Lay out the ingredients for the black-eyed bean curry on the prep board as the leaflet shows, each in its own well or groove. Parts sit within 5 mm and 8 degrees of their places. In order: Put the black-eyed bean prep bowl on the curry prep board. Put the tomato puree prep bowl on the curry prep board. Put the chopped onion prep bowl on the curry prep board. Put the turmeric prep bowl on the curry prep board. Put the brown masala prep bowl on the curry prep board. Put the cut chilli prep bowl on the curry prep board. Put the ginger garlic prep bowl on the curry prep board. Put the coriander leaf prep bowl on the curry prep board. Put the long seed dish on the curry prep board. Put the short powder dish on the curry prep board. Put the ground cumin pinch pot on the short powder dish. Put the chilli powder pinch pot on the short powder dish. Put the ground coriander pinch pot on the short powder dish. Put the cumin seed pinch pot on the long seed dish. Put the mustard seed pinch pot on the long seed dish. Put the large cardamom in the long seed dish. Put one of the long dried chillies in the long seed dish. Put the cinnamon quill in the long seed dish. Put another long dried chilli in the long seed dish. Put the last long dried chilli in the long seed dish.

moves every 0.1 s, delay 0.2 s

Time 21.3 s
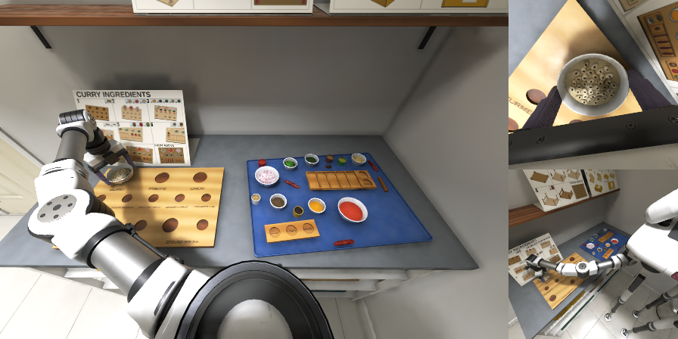C548 R373632368499600500550500587093e420575290 E500548

hold
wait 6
R501490499500500500505
R505481499
R519476496500502500500
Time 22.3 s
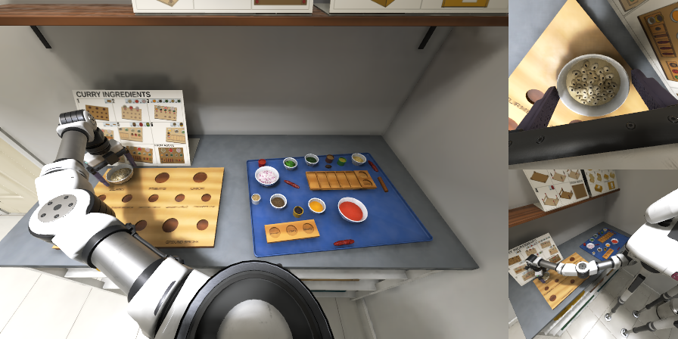C548 R373633368499600500550500587103e420576290 E500548

R535479494500503500500
R546487491500503500500
R553494491500504500500
R556499490500504499500
